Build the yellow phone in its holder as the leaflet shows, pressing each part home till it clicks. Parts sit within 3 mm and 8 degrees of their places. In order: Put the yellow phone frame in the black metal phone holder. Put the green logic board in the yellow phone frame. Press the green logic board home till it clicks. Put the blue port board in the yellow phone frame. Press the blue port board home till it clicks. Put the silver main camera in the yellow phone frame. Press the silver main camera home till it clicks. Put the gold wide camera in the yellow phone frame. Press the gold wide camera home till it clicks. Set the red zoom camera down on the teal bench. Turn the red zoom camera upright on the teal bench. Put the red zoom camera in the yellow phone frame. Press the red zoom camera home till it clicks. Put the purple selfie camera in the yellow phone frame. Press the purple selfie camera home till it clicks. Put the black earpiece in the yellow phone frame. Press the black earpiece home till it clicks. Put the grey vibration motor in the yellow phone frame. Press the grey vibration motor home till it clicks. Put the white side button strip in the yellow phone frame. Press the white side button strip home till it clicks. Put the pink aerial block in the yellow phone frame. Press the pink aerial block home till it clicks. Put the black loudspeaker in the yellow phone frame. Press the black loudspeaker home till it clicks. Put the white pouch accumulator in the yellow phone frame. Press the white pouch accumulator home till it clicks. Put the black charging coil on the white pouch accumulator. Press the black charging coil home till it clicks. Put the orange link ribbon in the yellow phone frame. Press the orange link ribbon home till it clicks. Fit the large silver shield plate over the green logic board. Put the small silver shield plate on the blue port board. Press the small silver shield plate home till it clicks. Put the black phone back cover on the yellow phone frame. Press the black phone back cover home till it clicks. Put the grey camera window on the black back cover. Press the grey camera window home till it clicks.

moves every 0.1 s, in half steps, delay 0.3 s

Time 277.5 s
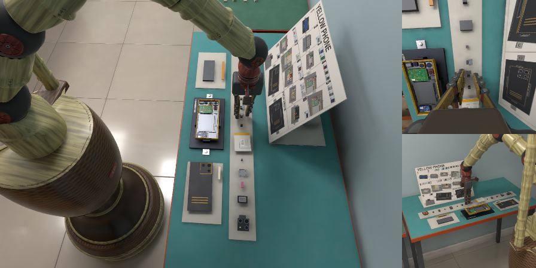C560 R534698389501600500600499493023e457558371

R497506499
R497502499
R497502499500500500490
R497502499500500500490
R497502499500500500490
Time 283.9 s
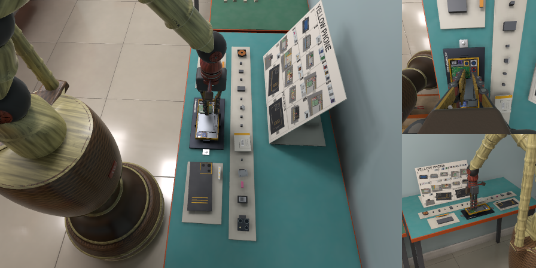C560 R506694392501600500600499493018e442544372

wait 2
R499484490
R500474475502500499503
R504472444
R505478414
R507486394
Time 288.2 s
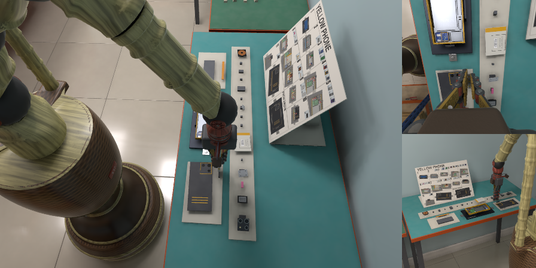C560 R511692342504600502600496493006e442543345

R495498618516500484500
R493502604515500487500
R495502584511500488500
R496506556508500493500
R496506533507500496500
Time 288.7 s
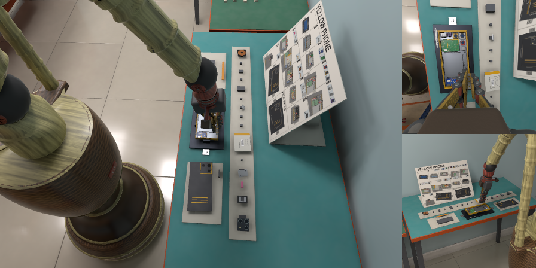C560 R509689376519597514598482492006e434538359

R498508513
R499506503
R497504499
hold
R498498501
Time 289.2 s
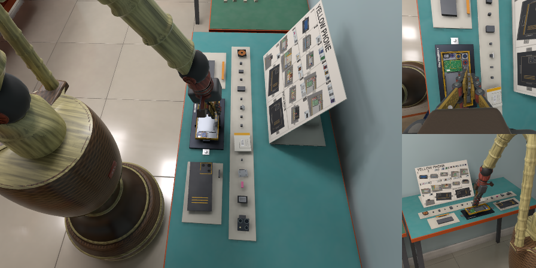C560 R509692385522596518597479491006e434540362

hold
R497498499
hold
hold
hold
R499502498502500506500
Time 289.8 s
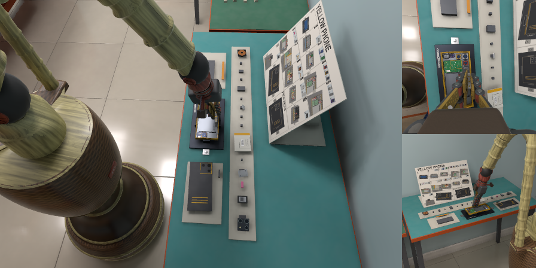C560 R509692385522596518597479491006e434541362

R499506498503498514500
R501506497501498515500
R501504497501500510500
R497502499502500506500
R496500499501500502514
R497498499500500500505
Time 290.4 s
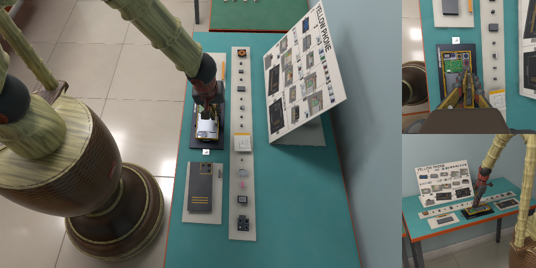C560 R509694385515597519599486492006e438542362

hold
hold
hold
hold
hold
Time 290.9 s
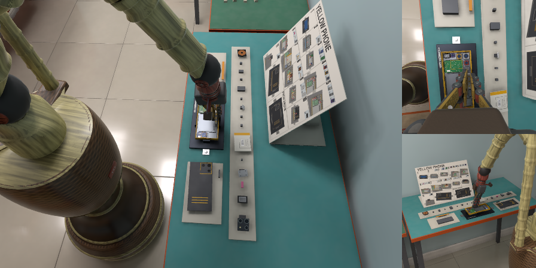C560 R509694385512597519599489492006e439543362

R497494499
R497494497498500501500
R492494494489500506500
R487496492481498513500
R487498492475498515500
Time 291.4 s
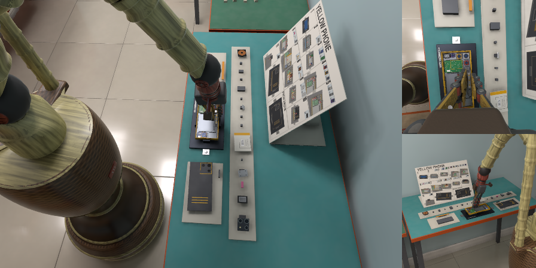C560 R509694385512597519599489491011e439543362

R487500492475500515500
R491502492484500510500
R496504495
R497508497
R497506499
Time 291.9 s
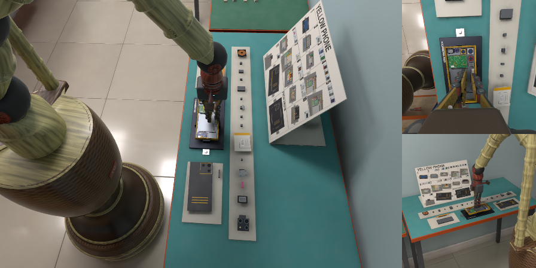C560 R507695383501600501600499493011e442544367

R497504499
R497500499
R497492499
R497486499
R497486499
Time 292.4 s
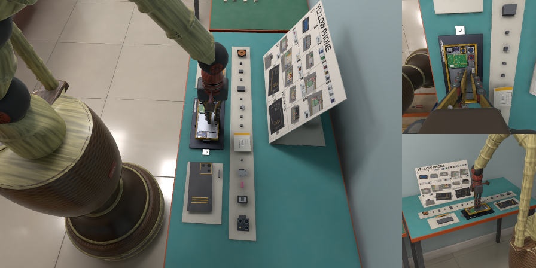C560 R507696383501600501600499493011e443545367

hold
hold
R497496499
R499494498
R503482489
R508470472500500500505
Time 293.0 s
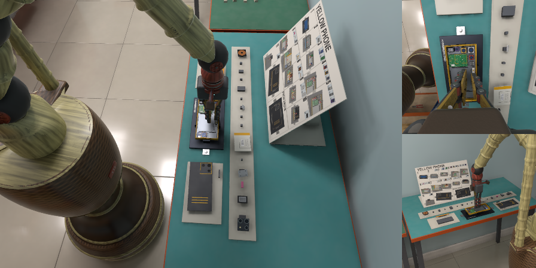C560 R507694383501600501600499493011e442544367

R519470439
R530478408
R538486388
R541494383500498500500
R538498382
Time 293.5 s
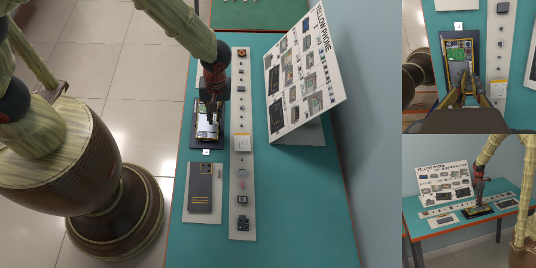C560 R510690374501600501600499493015e441542360

R538498382497498499500
R539500384
R538504388
R533514404
R525520424
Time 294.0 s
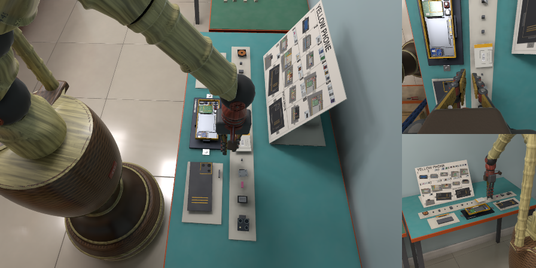C560 R520689346500600501600500495016e446545348

R514524453
R506520479
R498516494
R497508499
R497504499
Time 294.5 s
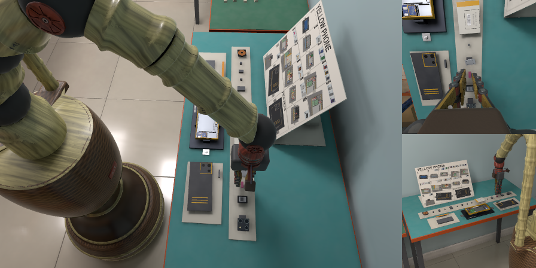C560 R529694323500600501600500495016e453553336

hold
R497500499
hold
hold
hold
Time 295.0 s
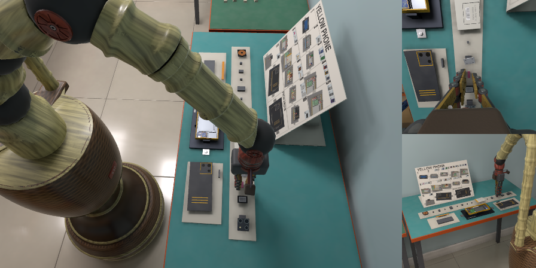C560 R529696322501600500600499495016e454554336

R497506499
R497514499
R497514499
R498506501500500500484
hold
R497498499
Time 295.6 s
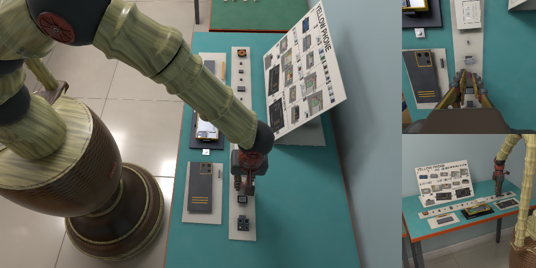C560 R529698322501600500600499495016e455555336

hold
hold
hold
hold
hold
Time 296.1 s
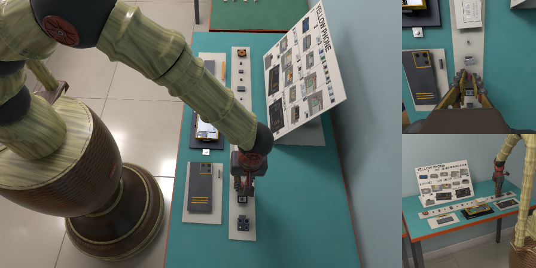C560 R529700322501600500600499495014e456556336

R497492499
R498480501
R494464508499500498500
R484450533500500494500
R472446562501500489500
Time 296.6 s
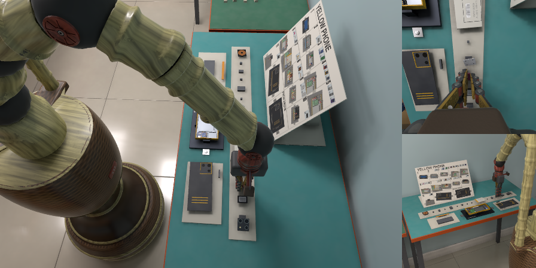C560 R529700322501600500600499495006e455556336

R462460587500500487500
R458480601500500487500
R457494605500502487500
R457498603499502485500
R456500601501500485500
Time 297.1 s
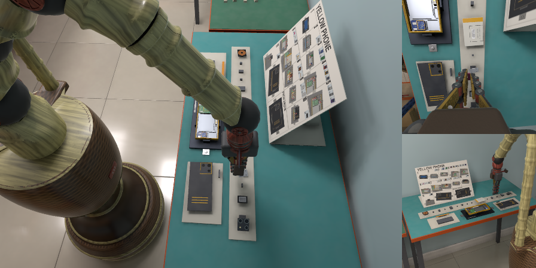C560 R524689335508600500600492495006e445545343

R457500597502500487500
R464502582503500489500
R471506565501500491500
R480510542502500493500
R489512523
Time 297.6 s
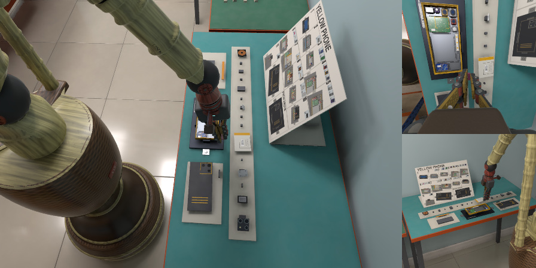C560 R511689365522597498597478494006e433538359

R494508508
R498506501
R497502499
R497500499
R497498499
